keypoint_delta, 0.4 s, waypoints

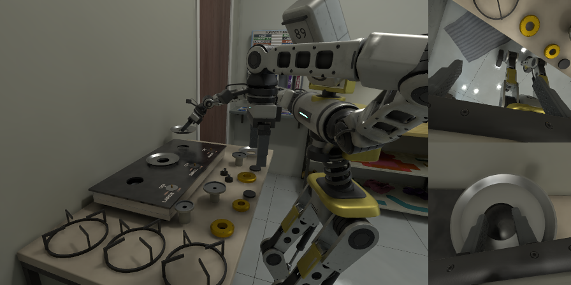R -166 356 1296, -66 75 5, 7 -1 100, 38. L 107 201 535, 0 100 0, 2 0 100, 110. Base. Camera 517, 1 32 95, 100 -2 0

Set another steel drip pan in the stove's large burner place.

R474489409501499485497499502 L500500500 B500500500
